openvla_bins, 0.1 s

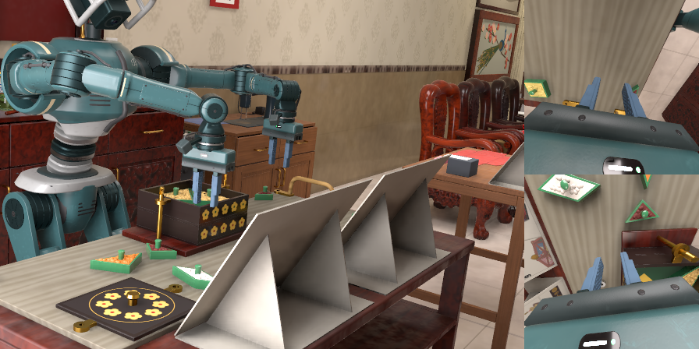R -128 57 1581, -9 97 23, -91 -17 37, 32. L 50 -37 2047, -10 97 22, -82 -20 53, 40. Base. Camera 1406, 9 -97 -22

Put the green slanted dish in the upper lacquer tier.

128 134 107 127 135 130 76 128 128 128 128 128 128 92 128 128 128
